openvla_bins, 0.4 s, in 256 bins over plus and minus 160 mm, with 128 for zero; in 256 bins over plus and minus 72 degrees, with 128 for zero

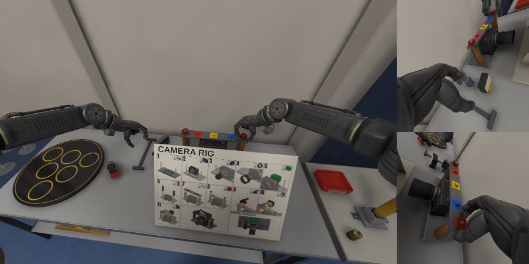R 190 17 672, 0 72 69, -78 -43 45, 40, tips 13 13 105, 20 66 105, 5 66 106, -8 34 56, -18 33 50. L -243 37 652, 13 79 60, -65 53 -55, 47, tips 13 -10 104, 20 -70 105, 6 -70 105, -8 -34 55, -18 -33 50. Base. Camera 1429, 0 -72 -70

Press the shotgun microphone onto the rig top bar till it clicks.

128 128 128 128 128 128 128 128 128 128 128 128 128 128 128 128 128 128 128 128 128 128 62 153 124 122 141 134 151 128 128 128 128 128 128 128 128 128 128 128 128 128 128 128 128 128 128
